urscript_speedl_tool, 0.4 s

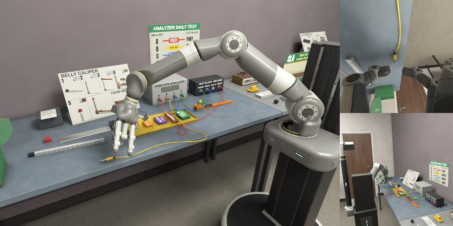R -236 522 800, -38 87 -31, 42 -14 -90, 27, tips 0 -26 158, 30 123 159, 0 24 160, -30 125 157. Base. Camera 604, 0 43 90, 100 1 0

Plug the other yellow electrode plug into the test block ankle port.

speedl(in_tool([0.001, -0.001, 0.012, 0.00, 0.00, 0.00]), a=5)
rq_move(209)
set_thumb([0.000, 0.000, 0.000])
set_index([0.000, 0.000, 0.000])
set_middle([0.000, 0.000, 0.000])
set_ring([0.000, 0.000, 0.000])
set_base([0.000, 0.000, 0.000])
